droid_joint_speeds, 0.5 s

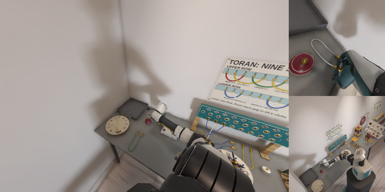R joints -1 46 85 16 -71 60, 379 -592 39, -11 3 -99, 52 -85 -9, 1, tips 18 34 106, 20 57 108, 7 43 65, -10 40 58, -21 40 53. Torso joints 418. Base. Head -45 35. Camera 55 -68 717, 58 -58 -58, -71 -71 0

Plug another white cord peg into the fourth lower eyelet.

[-0.14, 0.21, 0.18, 0.66, -0.09, -1.08, 1.00, 0.000, 0.000, 0.000, 0.000, 0.000, 0.000, 0.000, 0.002, -0.003, 0.000, 0.001, -0.003, -0.001, 0.002, -0.001, 0.000, 0.000, 0.000, 0.000, 0.00, 0.00]
